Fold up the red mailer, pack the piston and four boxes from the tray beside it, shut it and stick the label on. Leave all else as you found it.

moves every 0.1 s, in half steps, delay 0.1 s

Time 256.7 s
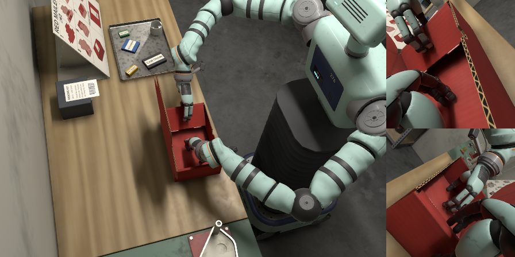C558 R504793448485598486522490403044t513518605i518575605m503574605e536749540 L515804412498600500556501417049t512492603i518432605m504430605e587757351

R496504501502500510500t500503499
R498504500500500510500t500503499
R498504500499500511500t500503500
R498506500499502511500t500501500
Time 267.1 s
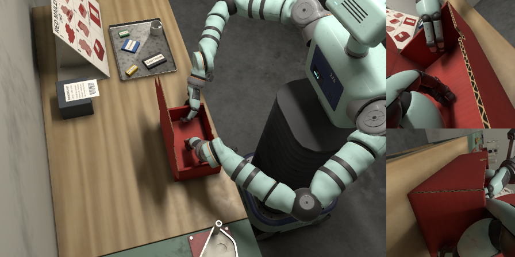C558 R504800450447582481524493403018t509529604i517559604m503560604e542756548 L515804412498600500556501417048t511491603i517430605m503431605e587757351

R498522499t503476500i500516501m500515501
R498522499t500489500i500508500m500508500
R498522499t499499501i500501500m500501500
R496524499i500497500m500497500
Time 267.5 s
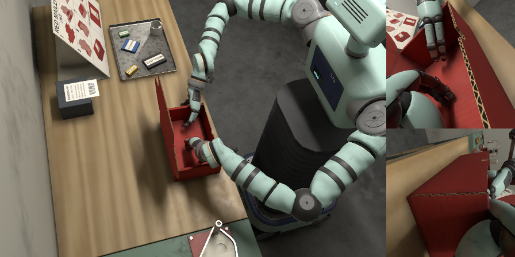C558 R504801449447583481524493403064t514502604i517578606m503578605e542756547 L515804412498600500556501417048t511491603i517430605m503430605e587757351

R496524499i500497500m500496500
hold
hold
R495522503
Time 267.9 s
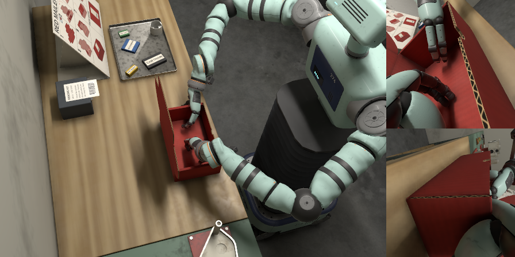C558 R505802448448583482524494403058t513504604i517575605m503575605e541757546 L515804412498600500556501417048t511491603i517430605m503430605e587757351

R495524503
hold
R495526503
hold
R495526503
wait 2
R493512506t500502500i500498500m500497500
R494500508t500505500i500496500m500495500
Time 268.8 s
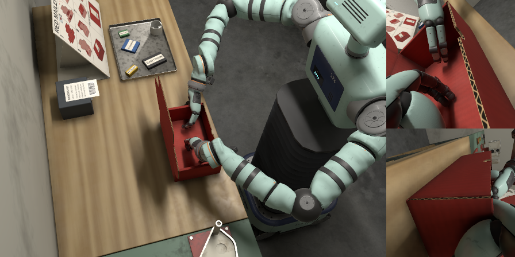C558 R505802448448584482524494403058t513504604i517575605m503575605e541757546 L515804412498600500556501417048t511490603i517430605m503430605e587757351

R494488508499500502500
R496474509501502494500i500498500m500499500
R501460506507504478500t501514499i500491500m500496500
R507454504511504462500t500502500i500499500m500499500
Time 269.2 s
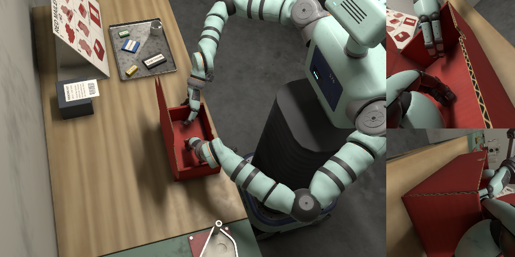C558 R504799449449585483523494403050t513508605i517571605m503570605e541754547 L515804412498600500556501417048t512491603i518430605m504431605e587757350

R509450502514506455500t500498500
R507448502515508453500m500501500
R511446503515510451500
R520446507512514456500
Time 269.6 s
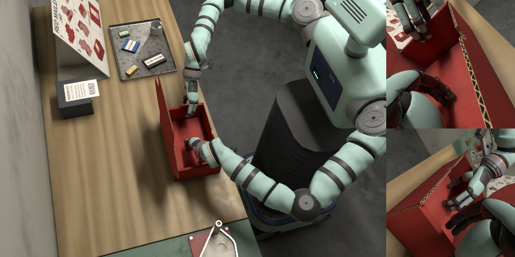C558 R507788450477597493517497402047t513510605i517570605m503569605e536742543 L515804412498600500556501417048t512491603i517430605m504431605e587757350

R540448521507528469500
R560450533502542485500 L503524497
R559460531501540494500 L505506497
R547472523501532498500 L505484497
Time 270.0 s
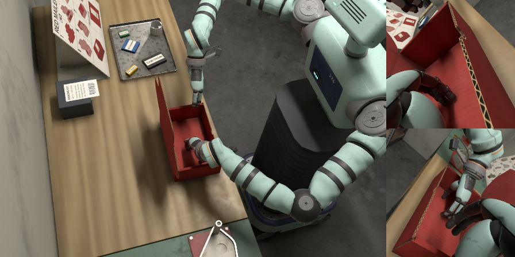C558 R516776455499600500496500400049t513509604i517570605m503569605e538731547 L515804412498600500556501417048t512491603i518430605m504431605e587757350

R526486512501518498500 L505450495
R511494503 L507418494t501501500m500499500
L515406492
L521406486
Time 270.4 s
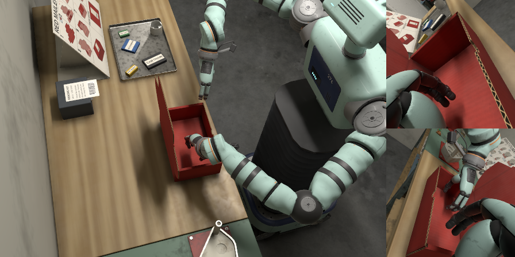C558 R522773458500600500481500402049t513509604i517570605m503569605e541726552 L516794411498600500556501417047t512490604i518430605m503431605e587751348

L542426471500496500500
L563448456500492500500
L576466448501492498500
L576476448501492498500
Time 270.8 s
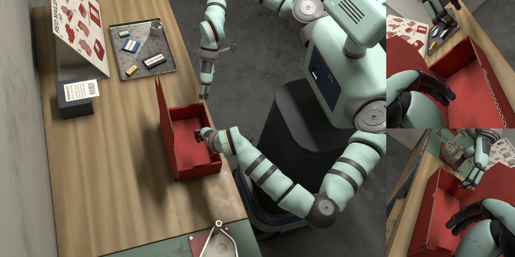C558 R522773458501600500482500402049t513509604i517570605m503569605e541726552 L524778405497600499559501419048t513491604i518430605m503430605e594741339

L564484458500494498500
L548488470500496498500
L527494483t500500501
hold
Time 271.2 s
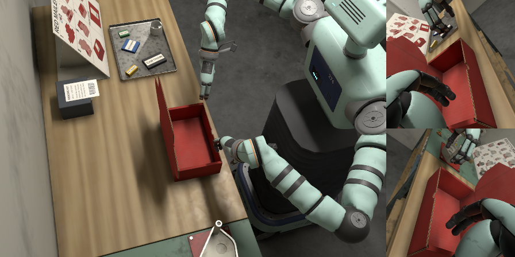C558 R522773458500600500482500402049t513509604i517570605m503569605e541726552 L538774396497600500563501422048t513491604i518430605m503430605e609736331

hold
hold
L502498501
hold
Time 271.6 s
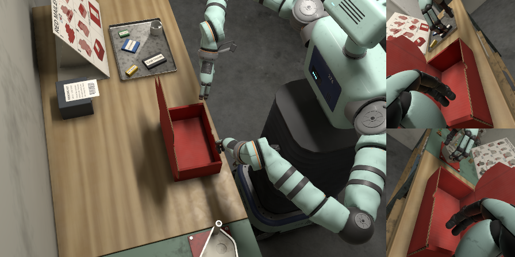C558 R522773458501600500482501402049t513509604i517570605m503569605e541726552 L539774395498600500563501422048t513491605i518430605m503430605e610736330

R505498503
R505498503
R503498503
hold
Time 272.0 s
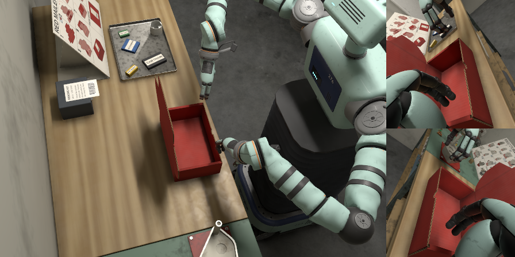C558 R523773458501600500482501402049t513509604i517570605m503569605e541726553 L539774395498600500563501422048t513491605i518430605m503430605e610736330

hold
hold
B502494500
B506483500
B511470500
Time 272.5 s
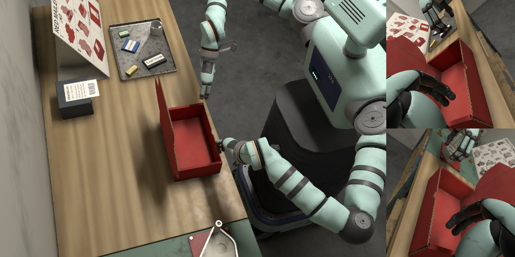C558 R522773459500600501482501402049t513509604i517570605m503569605e541726554 L539774395498600500563501422048t513491605i518430605m503430605e609736331

B515459500
B517451499
B519446499
B519445500
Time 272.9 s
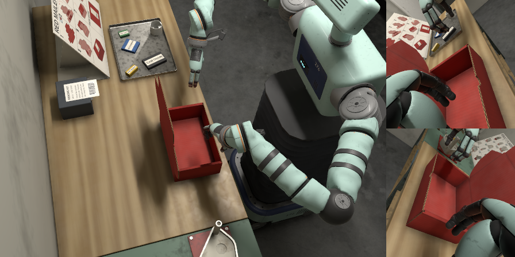C558 R511773474501600500481501402049t513509604i517570605m503569605e530726568 L527774410498600500563501422048t513491605i518430605m503430605e597736346

B518449500
B516456500
B512466500
B507478499
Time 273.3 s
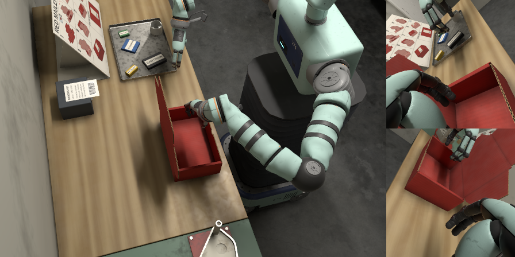C558 R497773494501600500482500402049t513509604i517570605m503569605e516726587 L513774431498600499563500422048t513491605i518430605m503430605e584736365

R508494492
hold
hold
hold
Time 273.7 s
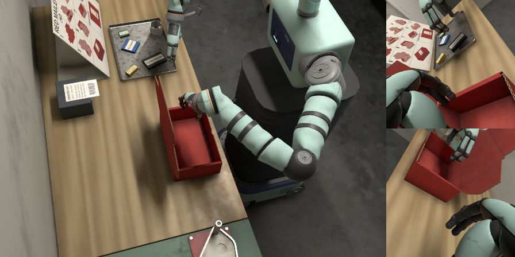C558 R494773498501600500481500402049t513509604i517570605m503569605e513726592 L510774435498600499563501422048t513491605i518430605m503430605e581736369

hold
hold
hold
hold
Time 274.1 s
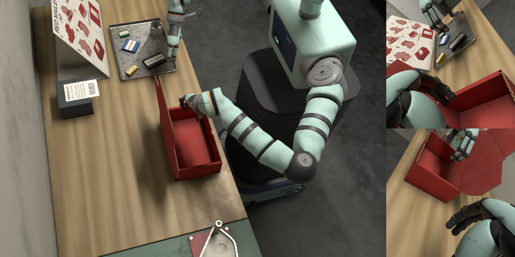C558 R494773498501600500481501402049t513509604i517570605m503569605e513726592 L510774435498600500563501422048t513491605i518430605m503430605e581736370

hold
hold
R488508511500486500500t500497500i501503500m500504500 L514494474500496500500
R477520522500470500500t500491500i501508500m500509500 L528492446500492500500
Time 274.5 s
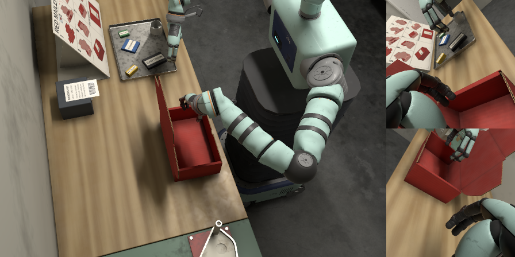C558 R494773498501600501481501402049t513509604i517570605m503569605e513726592 L510774434498600500563501422048t513491605i518430605m503430605e581736370

R474524527500464500500t500489500i500511500m500512500 L535492432500490500500
R472524528500464500500t500491500m500509500 L537492425500490498500
R471524526500462500500 L539490423500490498500
R469526526500462502500 L539490424500490498500
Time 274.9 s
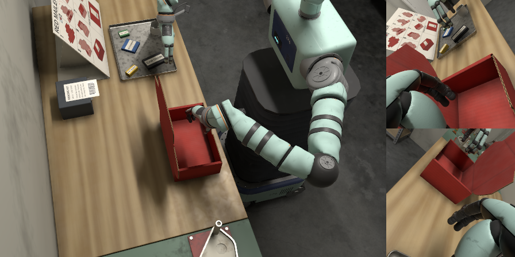C558 R488778503501600500506500400069t513499605i518580606m503580605e513732593 L517773420498600500568501427048t513491605i518430605m503430605e595731365

R470524528500464502500 L539492424500488498500
R470524528500464500500 L537492425500488500500
R472524528500464500500 L537490423500490500500
R472524528500464502500 L539490423500490498500
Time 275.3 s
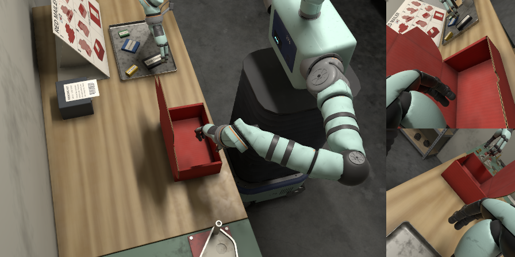C558 R481784509501600500534500406072t512497605i517581606m503582605e511738590 L525771403498600500574501433048t513491605i518430605m503430605e611723364

R473522525500466502500 L539492424500490498500
R478518520500472500500 L538492427500490498500
R489510513502484500500 L532492437500490498500
R497502505502494501500 L525492451500492498500
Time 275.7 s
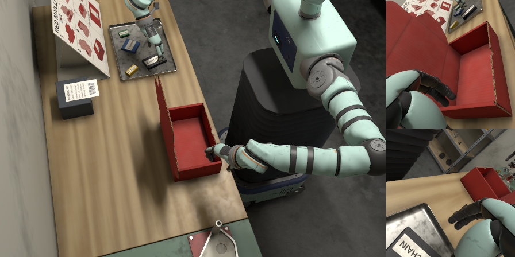C558 R475790514501600499557499418072t513497605i517581606m503582605e509742584 L533770386499600500579501439048t513491605i518430605m503430605e622713367

L516494473
L508496492
hold
hold
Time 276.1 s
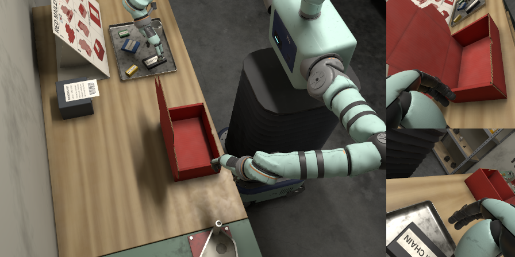C558 R474790514500600500559500419072t513497605i517581606m503582605e509742583 L536769379500600500581500441048t513491605i518430605m503430605e625710369

hold
hold
L503496503
L505496505
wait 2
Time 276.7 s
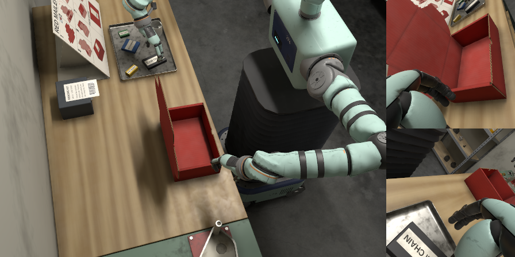C558 R474790514500600500559500419072t513497605i517581606m503582605e509742583 L537769379500600500581500441048t513491605i518430605m503430605e625709369

hold
R501520506
R502540508
R501544506
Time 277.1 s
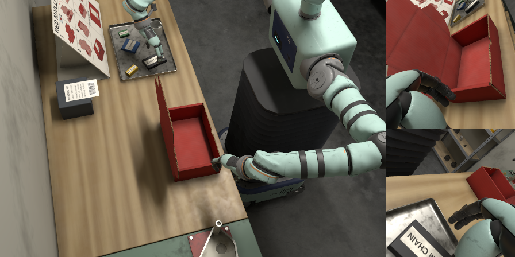C558 R474795515500600500559500419072t513497605i517581606m503582605e509745583 L537769379500600500581500441048t513491605i518430605m503430605e625709369

R500540502
R502530501
R502518501
R502508501
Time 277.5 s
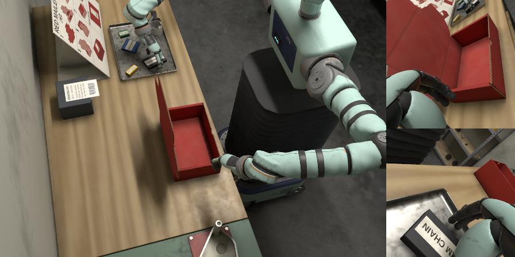C558 R474802515500600500559500419072t513497605i517581606m503582605e509748583 L537769379500600500581500441048t513491605i518430605m503430605e625709369

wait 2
Rt500502500i500498500m500497500
Rt500505500i500496500m500495500
hold
Rt500504500i500496500m500495500
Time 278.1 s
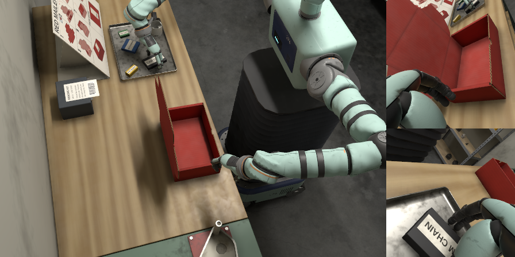C558 R474803515500600500559500419066t513500605i517579606m503578605e509749583 L537769379500600500581500441048t513491605i518430605m503430605e625709369

Rt500504500i500496500m500495500
Rt500504500i500496500m500495500
Rt500504500i500496500m500495500
Rt500504500i500496500m500495500
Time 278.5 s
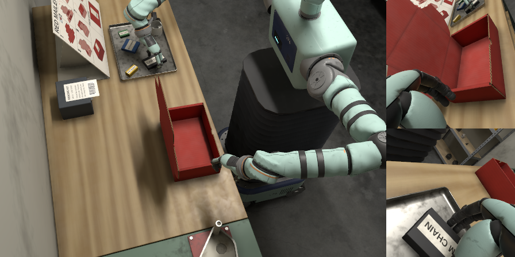C558 R474803515500600500559500419056t513505605i517574606m503573605e509749583 L537769379500600500581500441048t513491605i518430605m503430605e625709369

Rt500504500i500496500m500495500
Rt500504500i500496500m500495500
Rt500504500i501496500m500495500
Rt500499500i501496500m500499500
Ri500495500
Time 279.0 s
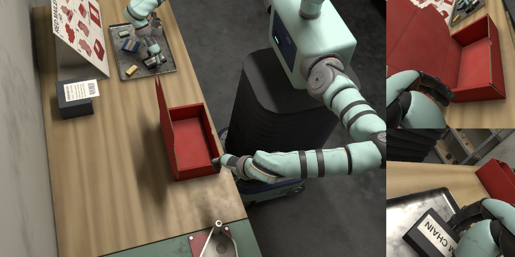C558 R474803515500600500559500419048t513508605i518569606m504567606e509749583 L537769379500600500581500441048t513491605i518430605m503430605e625709369

Rt500501500i500499500m500499500
Rt500509499i500497499m500497499
Rt501518498i500493499m500494499
Rt501522497i500489498m500493498
Rt501520497
Rt501520497i499487498m500491498
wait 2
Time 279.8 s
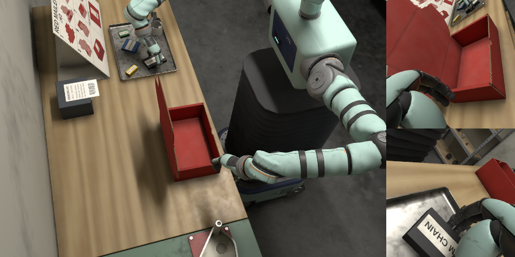C558 R474803515500600500559500419045t513509604i518567605m503567605e509749583 L537769379500600500581500441048t513491605i518430605m503430605e625709369

R502468501
R502438501
R502412501500502500500e495450505
R505398495e495444503
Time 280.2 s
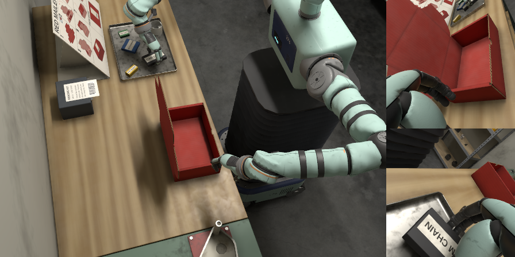C558 R474797515500600500559500419045t513509604i517566605m503566605e509746584 L537769379500600500581500441048t513491605i518430605m503430605e625709369

R518404471500506500500e492454494
R534426446500512500500e493468489
R547456424498516500500e491482480
R556484410498518499500e486496468
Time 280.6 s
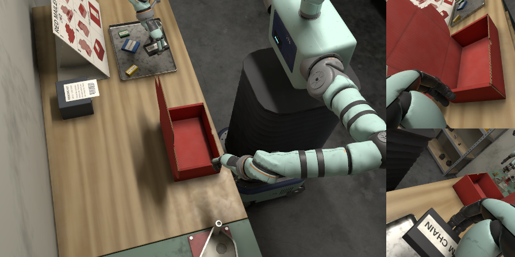C558 R478777509499600500555501416045t513509604i517566605m503566605e508735583 L537769379500600500581500441048t513491605i518430605m503430605e625709369

R559496405500520498500
R559500405500520500500
R555498404498520500500
R552498403496518501500
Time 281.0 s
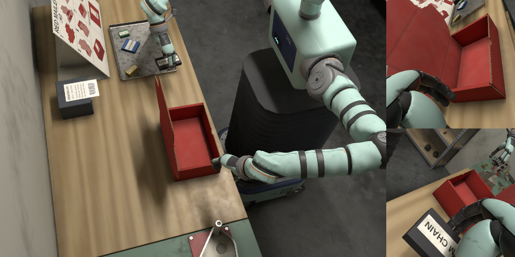C558 R490776488500600501542501409045t513509604i517566605m503566605e505734575 L537769379500600500581500441048t513491605i518430605m503430605e625709369

R550500401498516500500
R545500398498514500500
R538502396498510500500
R534502395498508500500
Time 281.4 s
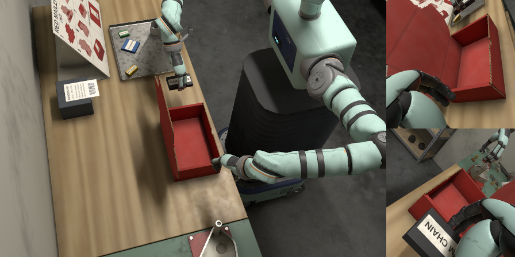C558 R500776466500600501530501405045t513509604i517566605m503566605e501733559 L537769379500600500581500441048t513491605i518430605m503430605e625709369

R532504397498508500500e506496400
R529508402e513498402
R523510418497502503500
R518510440t500521497
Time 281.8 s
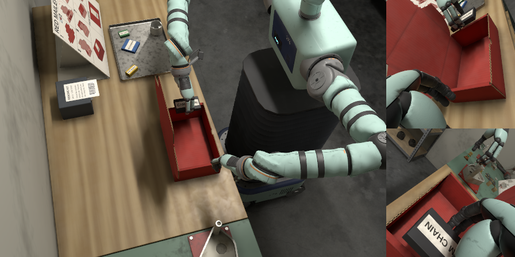C558 R507778443501600501526501403045t513509604i517566605m503566605e502732537 L537769379500600500581500441048t513491605i518430605m503430605e625709369

R511504469
hold
hold
hold
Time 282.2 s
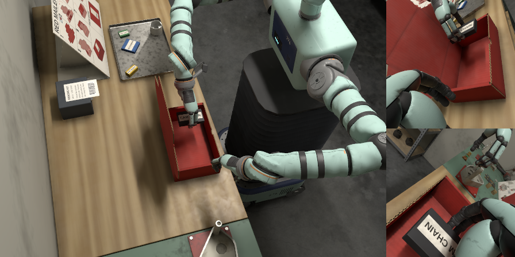C558 R509779434500600500525500403045t512509604i517566605m503566605e504733529 L537769379500600500581500441048t513491605i518430605m503430605e625709369

hold
hold
R502526501
R500554502
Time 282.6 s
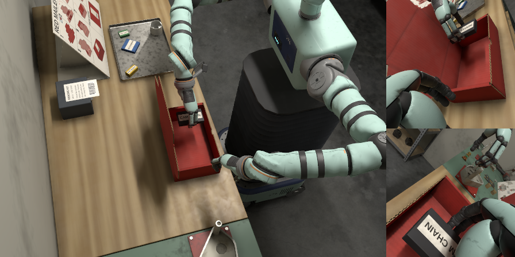C558 R509779434500600500525500403045t512509604i517566605m503566605e504733529 L537769379500600500581500441048t513491605i518430605m503430605e625709369

R501568504
R501570504
R501560504
R503548503
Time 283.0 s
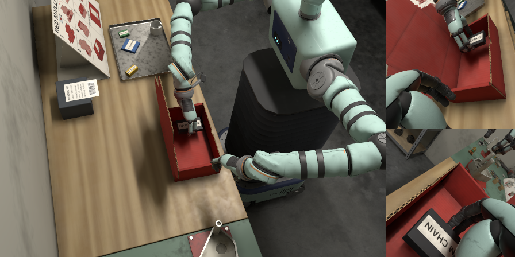C558 R509794434500600500525500403045t512509604i517566605m503566605e505743529 L537769379500600500581500441048t513491605i518430605m503430605e625709369

R503532503 L503496503
R502520501
R502508501
hold
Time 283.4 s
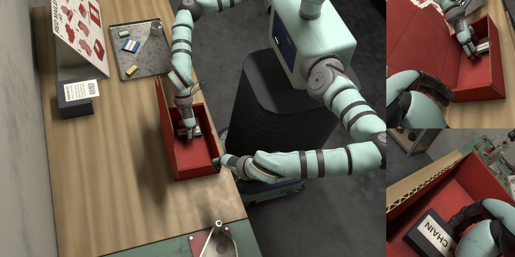C558 R509803434500600500525500403045t512509604i517566605m503566605e507748528 L537769379500600500581500441048t513491605i518430605m503430605e625709369

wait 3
R501496504
hold
R501496504
hold
hold
Rt501516498i500491499m500494499
R500494502t500505500i500497500m500498500
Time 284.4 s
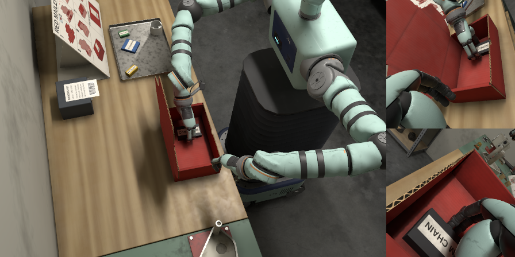C558 R509803434500600500525500403045t512509604i517566605m503566605e507749529 L537769379500600500581500441048t513491605i518430605m503430605e625709369

R501492504t500499500i500501500m500501500
R503488503t500499500i500501500m500501500
R502464501t500498500i500502500m500502500
R502436501t500498500i500502500m500502500
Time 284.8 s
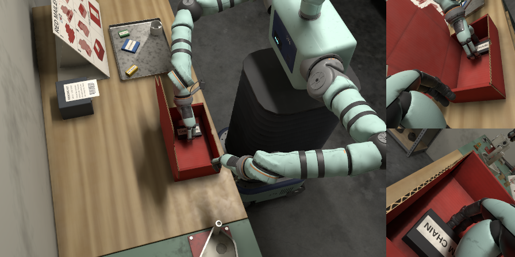C558 R509801434500600500525500403049t512507604i517568605m503568605e506748529 L537769379500600500581500441048t513491605i518430605m503430605e625709369

R502414501t500495500i500506500m500506500e493446498
R501406504500502500500t500491500i500511500m500511500e494438499
R496412524500510500500t500487500i500516500m500516500
R488428552500518500500t501486499m500516500
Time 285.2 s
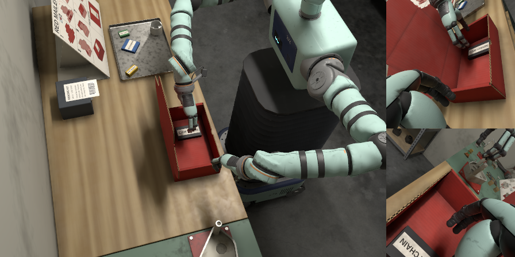C558 R509783435499600500523500403063t512501605i517576605m503576606e505737529 L537769379500600500581500441048t513491605i518430605m503430605e625709369

R480458579498526500500i500508499
R474484597498534500500i500504499
R474496605500536500500
R474498605500536500500
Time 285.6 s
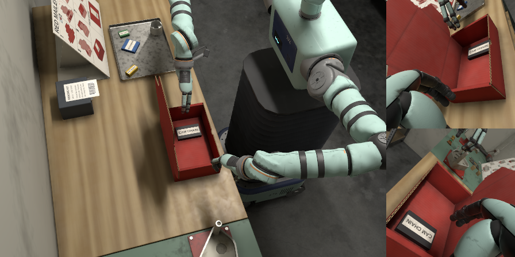C558 R504776452498600498502499400081t513490603i518588605m503589606e501727547 L537769379500600500581500441048t513491605i518430605m503430605e625709369

R474498603498538500500i500501500
R474500603498542500500
R472500604500546500500
R471500606500550500500
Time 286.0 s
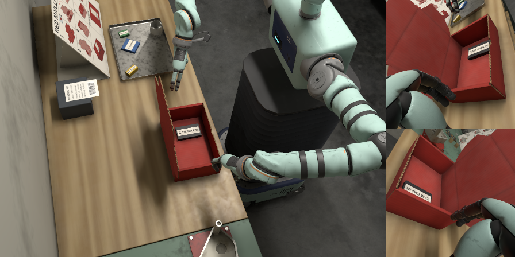C558 R498776475497600497471497404081t513489603i518588604m503589606e504724569 L537769379500600500581500441048t513491605i518430605m503430605e625709369

R470502604498552500500
R472502604498556500500
R472500604500558502500
R470500604500558502500
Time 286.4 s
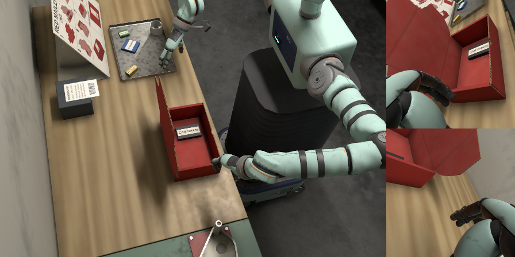C558 R492776497495600497436495424081t513489603i518588605m503589606e511721588 L537769379500600500581500441048t513491605i518430605m503430605e625709369

R470500602499558502500
R470502602499560502500
R470502604499560502500
R470502604500558502500
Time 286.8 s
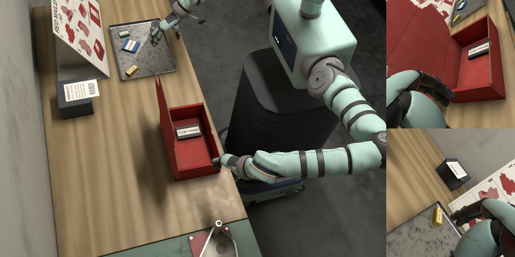C558 R485776519493600498409493459081t513489603i518588605m503589606e521719601 L537769379500600500581500441048t513491605i518430605m503430605e625709369

R470502604500558502500
R471506602499556502500
R472520595499548502500
R474534589500540500500e520500516
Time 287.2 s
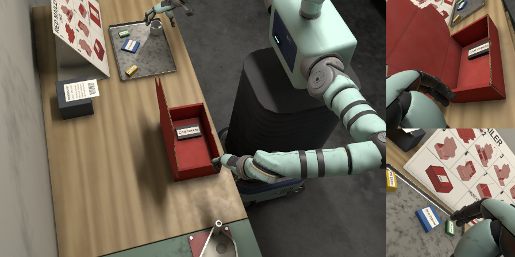C558 R478778541491600499400491500081t513489603i518588605m503589606e530717609 L537769379500600500581500441048t513491605i518430605m503430605e625709369

R483540564502522500500
R491540539
R497526519
R500506508500502502500
